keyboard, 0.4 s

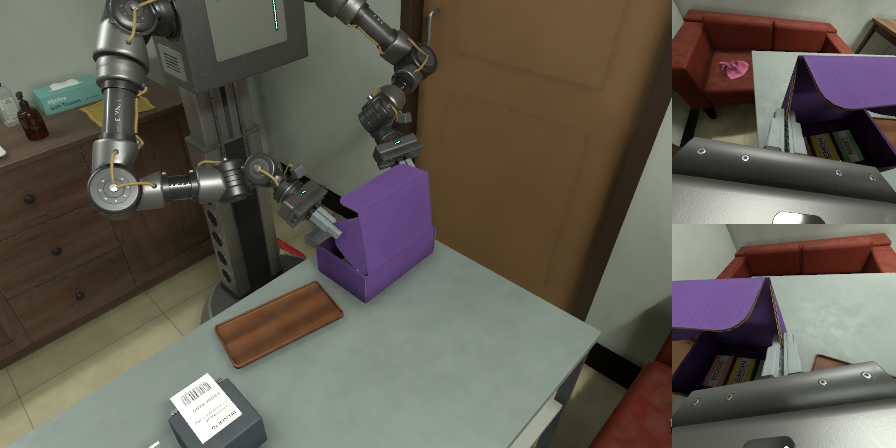R -29 655 827, 75 48 -46, -50 -7 -87, 3. L 162 654 1003, 40 48 -78, -90 6 -43, 3. Base. Camera 1609, -3 61 79, 100 5 0

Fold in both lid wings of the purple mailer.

R> d8 f2 w13 i3 e15 l3 L> a14 f1 s7 k3 q15 j3
